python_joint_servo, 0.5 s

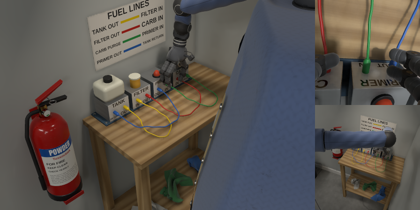R joints 70 85 -95 75 -60 15 11, 561 -876 82, 11 17 -98, 32 93 20, 78, tips 0 -57 173, 15 43 173, -15 43 173. Torso joints 889. Base. Camera 63 424 919, 34 -75 -57, -92 -39 -4
arm.servo_j([1.222, 1.487, -1.654, 1.305, -1.055, 0.265, 0.187])
arm.gripper.move(0.078)
arm.move_thumb(0.000, -0.057, 0.173)
arm.move_index(0.015, 0.043, 0.173)
arm.move_middle(-0.015, 0.043, 0.173)
torso.move(0.889)
base.move(0.000, 0.000, 0.000)

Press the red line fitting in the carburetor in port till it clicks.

arm.servo_j([1.274, 1.607, -1.574, 1.616, -1.231, 0.069, 0.331])
arm.gripper.move(0.066)
arm.move_thumb(0.000, -0.045, 0.172)
arm.move_middle(-0.015, 0.044, 0.174)
base.move(0.000, 0.000, 0.001)
